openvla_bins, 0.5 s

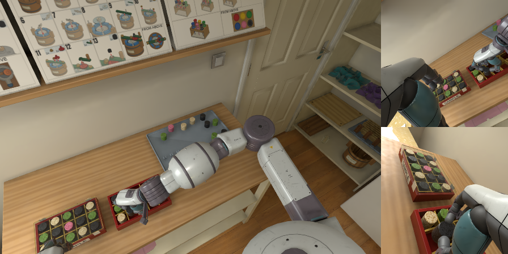R -256 354 953, -6 65 76, -95 -26 15, 15, tips 25 33 133, 26 82 135, 9 55 81. L -318 386 577, 0 65 76, 48 66 -57, 119, tips 21 14 152, 30 -130 154, 6 -130 154. Base. Camera 1024, 1 -66 -75

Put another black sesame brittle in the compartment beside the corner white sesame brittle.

128 143 146 128 128 128 25 128 128 128 128 128 128 128 128 128 128 128 128 128 128 128 255 128 128 128 128 128 128 128 128 128 128 128 128
